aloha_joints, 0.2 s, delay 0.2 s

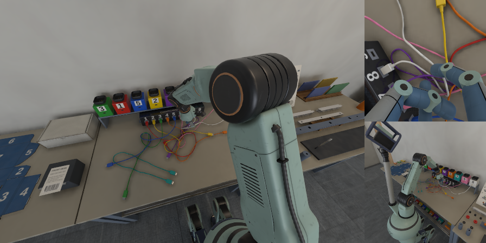R joints -12 24 97 -34 48 -81, 521 18 87, 16 -35 -92, -41 83 -38, 26, tips 0 28 102, 15 9 147, -15 9 147. Torso joints 146. Base. Camera 59 191 644, 64 -16 -75, -24 -97 0
[-0.212, 0.427, 1.690, -0.595, 0.833, -1.415, 0.18, 0.000, 0.028, 0.102, 0.015, 0.009, 0.147, -0.015, 0.009, 0.147, 0.146, 0.000, 0.000, 0.000]

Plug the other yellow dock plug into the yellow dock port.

[-0.128, 0.456, 1.658, -0.499, 1.019, -0.968, 0.18, 0.000, 0.028, 0.102, 0.015, 0.008, 0.147, -0.016, 0.009, 0.146, 0.146, 0.000, 0.000, 0.000]
